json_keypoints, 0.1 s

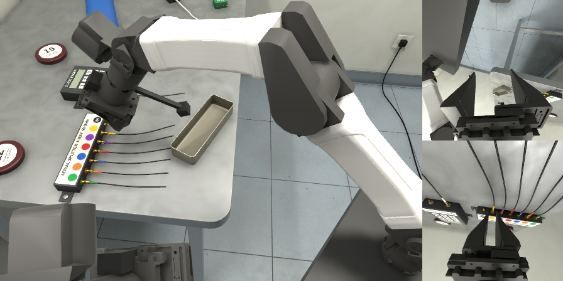R 624 -167 47, 48 27 -84, -58 81 -7, 15. L 272 23 119, -1 -54 -84, 74 56 -37, 75. Camera 201 34 559, 39 -46 -80, -76 -65 1
{"right": {"points": [566.4, -200.2, 147.6, 633.7, -181.6, 48.5, 613.3, -153.1, 46.2]}, "left": {"points": [273.7, 87.3, 220.7, 307.6, 49.5, 102.1, 236.8, -3.6, 136.8]}}

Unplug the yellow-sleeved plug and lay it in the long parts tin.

{"right": {"points": [568.5, -199.2, 148.3, 637.8, -180.9, 50.4, 617.8, -152.0, 48.0]}, "left": {"points": [273.6, 87.2, 220.7, 307.5, 49.4, 102.1, 236.8, -3.6, 136.8]}}
